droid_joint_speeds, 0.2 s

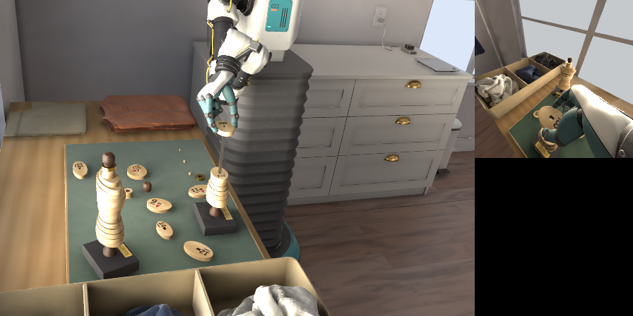R joints 36 8 100 -17 -94 70, 589 -338 309, 47 19 -86, 36 -93 -1, 29, tips 16 15 124, 15 74 125, 6 45 63, -10 43 56, -22 42 50. Torso joints 382. Base. Camera 1643 -705 822, -82 32 -47, 31 95 11

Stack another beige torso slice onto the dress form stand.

[-0.02, -0.02, -0.01, -0.02, 0.03, 0.01, 0.85, 0.000, 0.000, 0.000, 0.000, 0.000, 0.000, 0.000, 0.000, 0.000, 0.000, 0.000, 0.000, 0.000, 0.000, 0.000, 0.000, 0.000, 0.000, 0.00]
